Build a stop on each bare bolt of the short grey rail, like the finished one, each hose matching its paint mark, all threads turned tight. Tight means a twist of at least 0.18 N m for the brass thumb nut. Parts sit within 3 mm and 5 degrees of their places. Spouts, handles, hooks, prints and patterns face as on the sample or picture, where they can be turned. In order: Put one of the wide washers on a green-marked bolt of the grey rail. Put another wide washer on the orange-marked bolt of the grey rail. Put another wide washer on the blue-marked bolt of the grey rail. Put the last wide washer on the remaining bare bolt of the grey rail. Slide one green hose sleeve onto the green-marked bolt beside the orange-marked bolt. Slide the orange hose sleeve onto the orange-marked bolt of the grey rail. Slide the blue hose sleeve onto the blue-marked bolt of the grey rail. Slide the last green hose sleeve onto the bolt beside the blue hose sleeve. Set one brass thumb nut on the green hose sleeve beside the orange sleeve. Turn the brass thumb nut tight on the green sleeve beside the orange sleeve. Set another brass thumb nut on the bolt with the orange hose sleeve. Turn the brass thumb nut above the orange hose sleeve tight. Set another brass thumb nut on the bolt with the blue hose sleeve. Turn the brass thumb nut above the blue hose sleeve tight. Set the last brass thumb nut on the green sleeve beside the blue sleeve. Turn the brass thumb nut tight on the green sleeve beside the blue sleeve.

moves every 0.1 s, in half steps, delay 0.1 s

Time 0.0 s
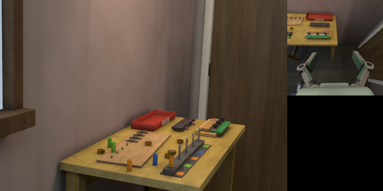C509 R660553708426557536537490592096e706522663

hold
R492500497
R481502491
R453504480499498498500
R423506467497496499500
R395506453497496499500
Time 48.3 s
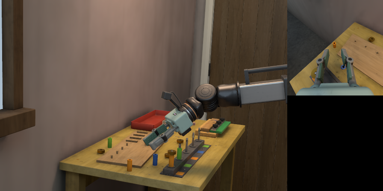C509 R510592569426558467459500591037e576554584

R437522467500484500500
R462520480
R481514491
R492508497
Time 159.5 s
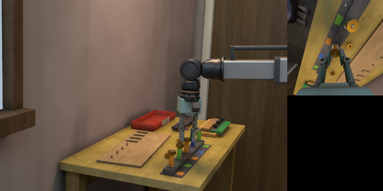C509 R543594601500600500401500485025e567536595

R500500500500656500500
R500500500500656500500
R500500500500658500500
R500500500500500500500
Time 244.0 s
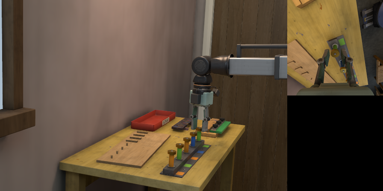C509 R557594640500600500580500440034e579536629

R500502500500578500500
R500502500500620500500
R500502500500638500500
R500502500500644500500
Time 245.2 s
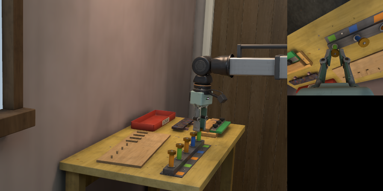C509 R557594640500600500425500434023e580536629

R500502500500648500500
R500502500499648498500
R500502500499644498500
R500502500500632500500
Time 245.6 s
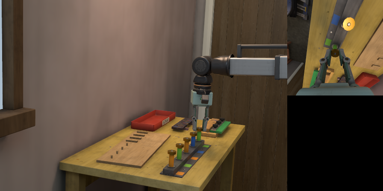C509 R557594640500600500400500506023e580536628

R500502500500618500500
R500502500500608500500
R500502500500602500500
R500500500500500500500
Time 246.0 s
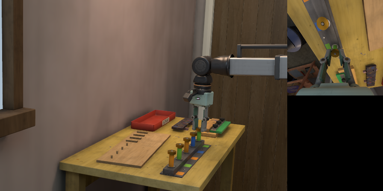C509 R557594640500600500425500566023e580536628

hold
hold
hold
hold
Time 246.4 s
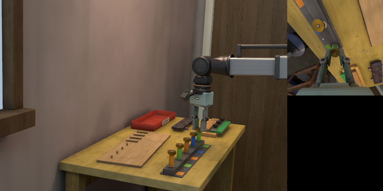C509 R557594640500600500428500569023e580536628

R500500500500498500500
R500500500500510500500
R500500500500522500500
R500500500500524500500
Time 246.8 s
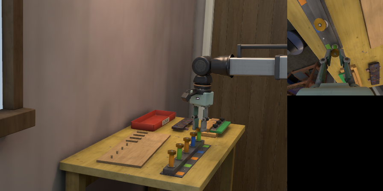C509 R557594640500600500426500567023e580536628

hold
hold
hold
hold
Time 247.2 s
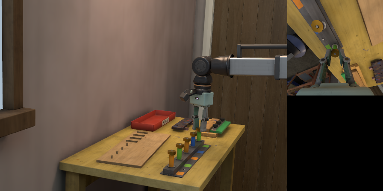C509 R557594640500600500432500573023e580536628

R500500500500504500518
hold
hold
hold
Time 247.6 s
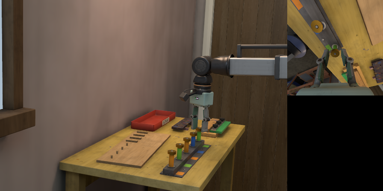C509 R557594640500600500433500574037e580536628

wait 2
R500490500
R500478500
R502452499
R505430498
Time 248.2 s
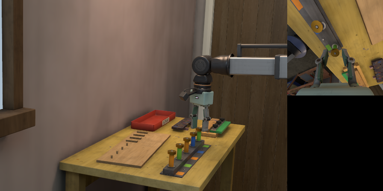C509 R557594640500600500433500575042e580535628

R517410490
R534402482
R555410471
R571424463
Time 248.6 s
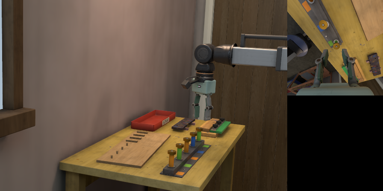C509 R559583639500600500433500575042e582524627

R577442461
R571458463
R556472472
R537482481
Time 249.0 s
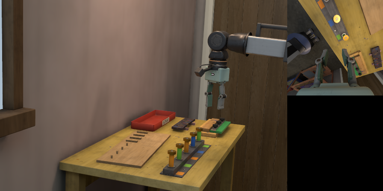C509 R570571633500600501433499575042e593515622

hold
R509494496
R504498498
hold
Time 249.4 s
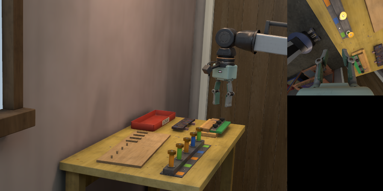C509 R575568631500600501433499575042e597513619

hold
hold
hold
hold
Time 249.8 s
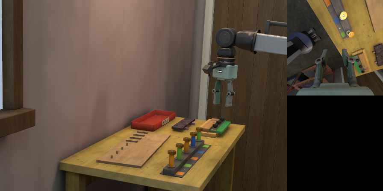C509 R575568631500600500433500575042e598513619

hold
hold
hold
hold
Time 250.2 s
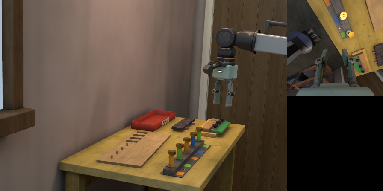C509 R575568631500600500433500575042e597513619

done
